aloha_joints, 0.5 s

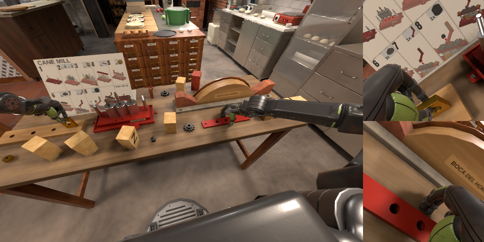R joints 98 76 -119 112 -128 43 -125, 473 -364 814, 0 0 -100, 100 -1 0, 60, tips 15 9 124, 24 85 125, 6 84 125, -10 41 66, -22 39 60. L joints 102 59 -117 71 92 -40 14, 608 442 883, 1 1 -100, -100 1 -1, 0, tips 15 -35 124, 16 -57 125, 6 -44 68, -10 -40 59, -21 -40 54. Torso joints 353. Base. Camera 98 -18 1318, 64 -15 -76, -23 -97 0
[1.788, 1.034, -2.036, 1.247, 1.607, -0.705, 0.237, 0.00, 0.015, -0.035, 0.124, 0.016, -0.057, 0.125, 0.006, -0.044, 0.068, -0.010, -0.040, 0.059, -0.021, -0.040, 0.054, 1.709, 1.330, -2.075, 1.947, -2.238, 0.747, -2.182, 0.62, 0.015, 0.009, 0.124, 0.024, 0.085, 0.125, 0.006, 0.084, 0.125, -0.010, 0.041, 0.066, -0.022, 0.039, 0.060, 0.353, 0.000, 0.000, 0.000]

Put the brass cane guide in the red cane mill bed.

[1.948, 1.030, -2.013, 1.250, 1.648, -0.880, 0.209, 0.00, 0.017, -0.051, 0.118, 0.018, -0.041, 0.119, 0.006, -0.045, 0.062, -0.010, -0.041, 0.057, -0.021, -0.041, 0.051, 1.709, 1.330, -2.076, 1.944, -2.229, 0.748, -2.188, 0.63, 0.015, 0.009, 0.124, 0.024, 0.084, 0.125, 0.006, 0.086, 0.125, -0.010, 0.041, 0.066, -0.021, 0.039, 0.059, 0.352, 0.000, 0.000, 0.000]
